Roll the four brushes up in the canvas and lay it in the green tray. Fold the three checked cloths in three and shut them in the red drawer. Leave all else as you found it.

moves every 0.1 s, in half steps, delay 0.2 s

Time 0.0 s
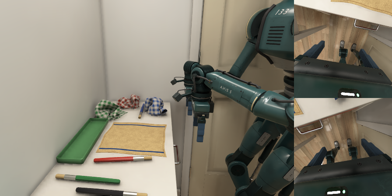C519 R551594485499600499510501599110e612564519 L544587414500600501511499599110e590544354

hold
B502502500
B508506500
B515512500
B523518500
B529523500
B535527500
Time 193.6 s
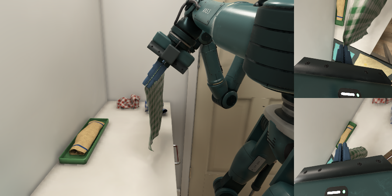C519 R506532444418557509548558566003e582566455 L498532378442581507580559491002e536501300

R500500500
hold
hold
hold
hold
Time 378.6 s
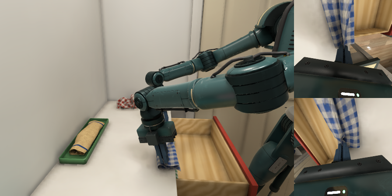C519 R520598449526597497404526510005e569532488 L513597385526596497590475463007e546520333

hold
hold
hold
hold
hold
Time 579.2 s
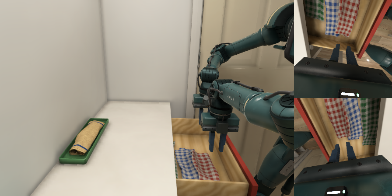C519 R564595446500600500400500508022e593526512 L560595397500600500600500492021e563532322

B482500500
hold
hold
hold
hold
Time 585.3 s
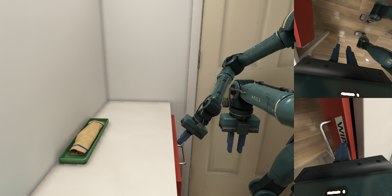C519 R534618445442581504419441506000e604539496 L572595396500600500600500492021e578532321

hold
R486490503499502508500
R482490504501502512500
R480492504501500512500
R480492504501500510500
R482492504501502510500
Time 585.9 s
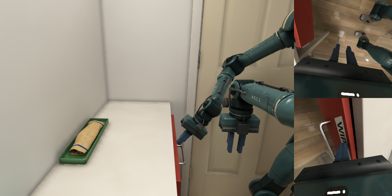C519 R533618445439579505421439506000e605540496 L572595396500600500600500492021e578532321

R482492502501502512500
R482494502501502512500
R482494502501500510500
R484494502501500510500
R482494502501502510500
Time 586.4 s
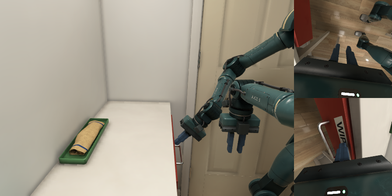C519 R530619445434575505426433506000e605541495 L572595396500600500600500492021e578532321

R482494504501502510500
R482496502501500510500
R484496502
R484496502
R484496502500502504500
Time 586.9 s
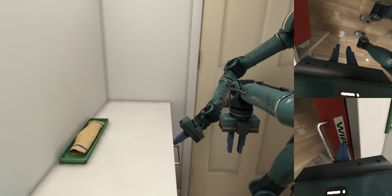C519 R528619445429570505430428505000e606543494 L572595396500600500600500492021e578532321

R484496502
R482496504
R480496504
R498502500500500500500
hold
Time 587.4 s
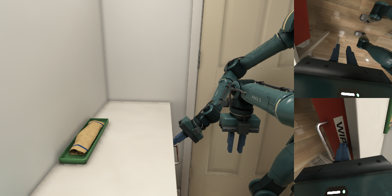C519 R527619445428569505431428505000e606543493 L573595396500600500600500492021e578532321

hold
hold
hold
hold
R506494501
R516486500500500498500
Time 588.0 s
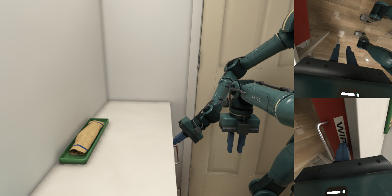C519 R527619445428569505431428505000e606543493 L572595396500600500600500492021e578532321

R526478498500500496500
R532474499498502496500
R538472500499502492500
R540474500499500490500
R526482498
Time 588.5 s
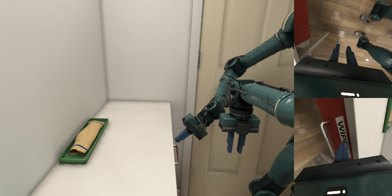C519 R532614445429571505430429506000e608542497 L572595396500600500600500492021e578532321

R508494499500500498500
hold
hold
R520490500499500492540 L500500500500500500540
R542480500498500482540 L500500500500500500540
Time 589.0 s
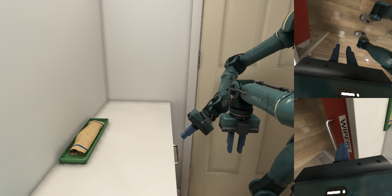C519 R538611445433574505426433506000e609540501 L572595396500600500600500492021e578532321

R548476501498500478540e498472524 L500500500500500500540
R548478501498500478540 L500500500500500500540
R550476501498500478540 L500500500500500500540
R550476501498500478540 L500500500500500500540
R544478500498500480540 L500500500500500500532
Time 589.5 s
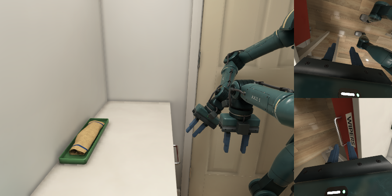C519 R548606445445583504417445506031e609535506 L572595396500600500600500492049e578532321

R540482500500500482540 L500500500
R530486501499500486532
R520490500499502490500
R510496499
R502500498500500498500
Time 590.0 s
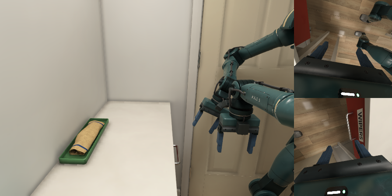C519 R560600445460592503408460507076e610530510 L572595396500600500600500492090e578532321

R500500500
hold
hold
hold
hold
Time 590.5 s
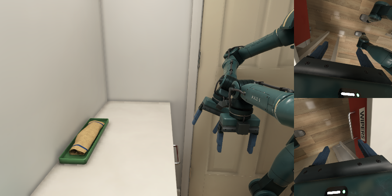C519 R561599445463593503407463507090e610530510 L572595396500600500600500492090e578532321

hold
hold
hold
hold
hold
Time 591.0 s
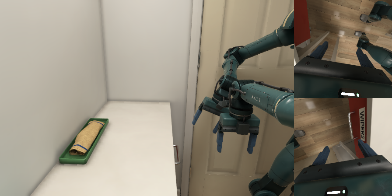C519 R561599445463593503407463507090e610530510 L572595396500600500600500492090e578532321

done
